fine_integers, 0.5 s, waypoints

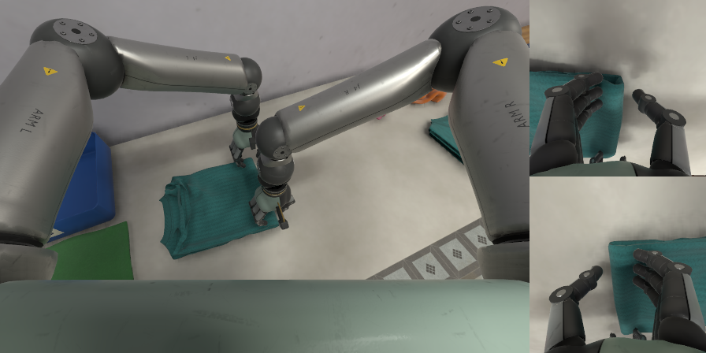R 374 -23 53, -1 0 -100, -33 94 0, 45, tips 0 -32 145, 23 31 146, 0 30 147, -23 30 147. L 578 50 51, -1 1 -100, 34 -94 -1, 44, tips 0 31 145, 23 -30 147, 0 -30 147, -23 -30 147. Base. Head 0 58. Camera 125 0 650, 53 0 -85, 0 -100 0
37357,-2258,5279,5252,-30844,-36,4465,0,-3192,14520,2303,3054,14629,0,3043,14656,-2303,3022,14672,57769,5036,5147,-30866,-5386,140,4412,0,3138,14517,2303,-2996,14673,0,-3044,14684,-2303,-3048,14673,0,0,0,-16,10110

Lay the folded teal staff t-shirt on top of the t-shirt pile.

36956,-1770,2852,5260,-30801,-800,4463,0,-3203,14520,2303,3104,14627,0,3105,14652,-2303,3059,14669,57018,5318,2759,-30475,-5215,211,4404,0,3151,14509,2303,-3021,14671,0,-3071,14682,-2303,-3074,14670,-1,-5,-4,-16,10105
